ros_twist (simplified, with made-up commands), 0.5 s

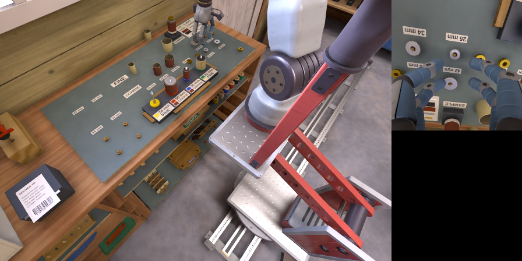R 735 -176 902, -1 1 -100, -16 99 1, 39, tips 19 -27 146, 18 28 146, -18 28 146, -18 -27 146. Base. Camera 228 465 1444, 32 -38 -87, -75 -66 1

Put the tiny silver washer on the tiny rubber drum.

twist: {linear: {x: 0.002, y: -0.005, z: -0.009}, angular: {x: 0.00, y: 0.00, z: 0.00}}
gripper: {position: 0.037}
thumb: {thumb_x: 0.000, thumb_y: 0.004, thumb_z: 0.000}
index: {index_x: 0.000, index_y: 0.000, index_z: 0.000}
middle: {middle_x: 0.000, middle_y: -0.003, middle_z: 0.000}
ring: {ring_x: 0.000, ring_y: 0.000, ring_z: 0.000}
cmd_vel: {linear: {x: 0.000, y: 0.000}, angular: {z: 0.000}}
